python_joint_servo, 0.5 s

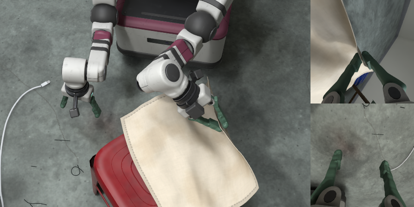R joints 31 0 77 -3 -105 13, 494 -228 139, 4 -8 -100, -8 -99 7, 100. L joints 60 -11 49 -49 -110 -153, 568 204 340, 15 74 -66, -37 66 65, 1. Torso joints 97. Camera 1052 140 1297, -47 -10 -88, -19 98 -1
right.servo_j([0.548, -0.006, 1.342, -0.050, -1.833, 0.220])
right.gripper.move(0.100)
left.servo_j([1.043, -0.194, 0.852, -0.855, -1.911, -2.668])
left.gripper.move(0.001)
torso.move(0.097)

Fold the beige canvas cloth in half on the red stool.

right.servo_j([0.548, -0.006, 1.342, -0.049, -1.832, 0.220])
left.servo_j([1.343, -0.172, 0.575, -0.543, -1.870, -2.374])
